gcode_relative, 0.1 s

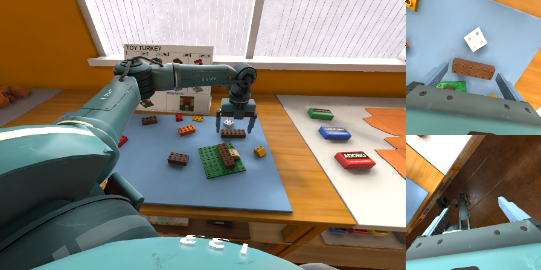R 359 -319 300, 0 0 -100, 0 -100 0, 110. L 532 240 41, -1 0 -100, 60 -80 -1, 110. Base. Head 38 41. Camera 96 52 416, 59 46 -66, 61 -79 0

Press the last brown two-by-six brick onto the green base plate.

T2 G91 G1 X-0.1 Y0.1 Z-3.3
